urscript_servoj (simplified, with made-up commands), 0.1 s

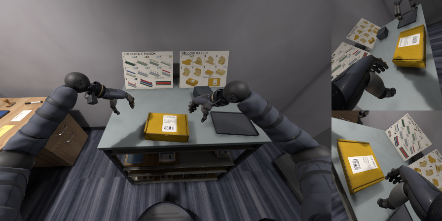R joints 52 49 -41 120 61 -83 23, 508 -171 1010, 1 0 -100, 85 53 1, 61, tips 15 9 124, 21 85 126, 4 85 125, -12 84 122, -28 87 109. L joints 53 46 -35 101 82 -79 -18, 553 193 1020, 5 -7 -100, -54 84 -9, 60, tips 15 -9 124, 21 -84 125, 4 -84 125, -13 -85 122, -28 -87 110. Torso joints 695. Base. Head -2 44. Camera 132 -2 1410, 72 -2 -69, -3 -100 0
right: servoj([0.9081, 0.8479, -0.7157, 2.0920, 1.0659, -1.4431, 0.3951])
right: rq_move(94)
right: set_thumb([0.015, 0.009, 0.124])
right: set_index([0.021, 0.085, 0.126])
right: set_middle([0.004, 0.085, 0.125])
right: set_ring([-0.012, 0.084, 0.122])
right: set_little([-0.028, 0.087, 0.109])
left: servoj([0.9229, 0.8041, -0.6147, 1.7646, 1.4233, -1.3702, -0.3175])
left: rq_move(96)
left: set_thumb([0.015, -0.009, 0.124])
left: set_index([0.021, -0.084, 0.125])
left: set_middle([0.004, -0.084, 0.125])
left: set_ring([-0.013, -0.085, 0.122])
left: set_little([-0.028, -0.087, 0.110])
set_torso([0.695])
set_base([0.000, 0.000, 0.0000])
set_head([-0.0341, 0.7681])

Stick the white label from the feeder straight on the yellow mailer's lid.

right: servoj([0.8358, 0.9832, -0.6166, 2.0425, 1.2377, -1.2992, 0.1558])
right: rq_move(93)
right: set_index([0.021, 0.085, 0.125])
right: set_middle([0.004, 0.084, 0.125])
right: set_little([-0.028, 0.086, 0.109])
left: servoj([0.9204, 0.8068, -0.6136, 1.7641, 1.4240, -1.3700, -0.3207])
left: rq_move(97)
left: set_middle([0.004, -0.084, 0.126])
set_base([0.000, 0.000, -0.0002])
